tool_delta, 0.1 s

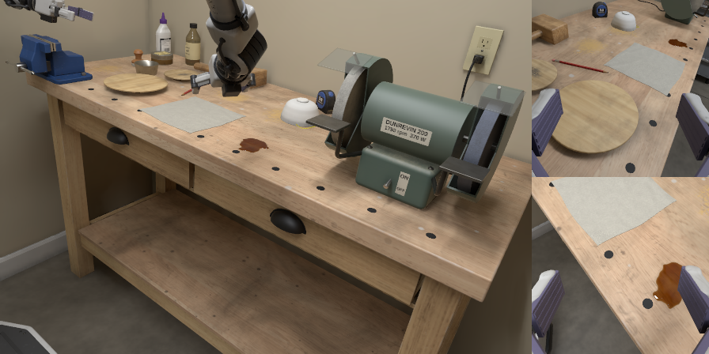R -74 273 924, -22 56 80, 95 -5 30, 96. L -526 228 1368, 97 19 -17, -15 -11 -98, 96. Camera 1313, 5 46 89, 99 -10 0

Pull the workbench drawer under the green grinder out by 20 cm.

R469493490487488489500 L500500500500500500500
